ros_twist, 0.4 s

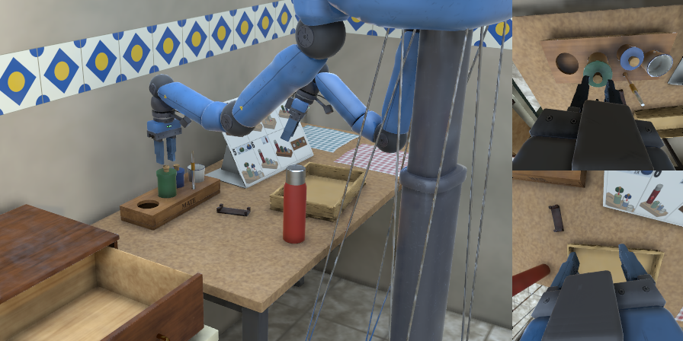R 479 -139 207, 25 30 -92, 53 -84 -13, 76. L 660 220 171, 0 0 -100, -4 -100 0, 32. Base. Camera -860 1402 866, 65 -67 -36, -72 -69 0

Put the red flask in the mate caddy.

right_twist: {linear: {x: -0.142, y: 0.134, z: 0.031}, angular: {x: 0.20, y: -0.19, z: 0.66}}
right_gripper: {position: 0.076}
left_twist: {linear: {x: -0.001, y: -0.001, z: 0.001}, angular: {x: 0.00, y: 0.00, z: 0.00}}
left_gripper: {position: 0.032}
cmd_vel: {linear: {x: 0.000, y: 0.000}, angular: {z: 0.000}}
